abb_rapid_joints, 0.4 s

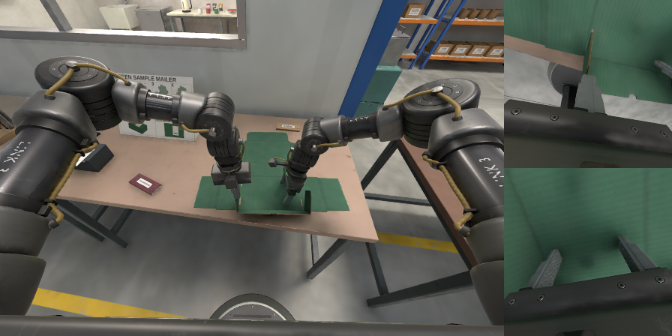R joints 96 17 -125 92 -47 8 -105, 538 -121 16, 0 18 -98, 100 1 0, 89. L joints 99 12 -107 104 -68 10 3, 461 57 107, -9 -9 -99, 3 -100 9, 0. Torso joints 714. Base. Head 1 48. Camera 124 1 609, 67 1 -74, 2 -100 0
T_ROB_R: MoveAbsJ [95.8,16.7,-124.6,91.5,-47.2,7.6,-105.3], vmax, fine, tool0;
T_ROB_R: g_MoveTo 89.3;
T_ROB_L: MoveAbsJ [99.3,11.7,-106.8,103.5,-67.7,10.5,3.5], vmax, fine, tool0;
T_ROB_L: g_MoveTo 0.0;
Set_torso [714.2];
Set_base [0.0,0.0,0.0];
Set_head [0.9,48.1];

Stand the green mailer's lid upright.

T_ROB_R: MoveAbsJ [94.7,16.6,-125.0,90.9,-46.5,7.0,-105.9], vmax, fine, tool0;
T_ROB_R: g_MoveTo 89.8;
T_ROB_L: MoveAbsJ [97.9,9.6,-109.7,96.1,-67.2,8.2,-2.5], vmax, fine, tool0;
T_ROB_L: g_MoveTo 0.5;
Set_torso [712.7];
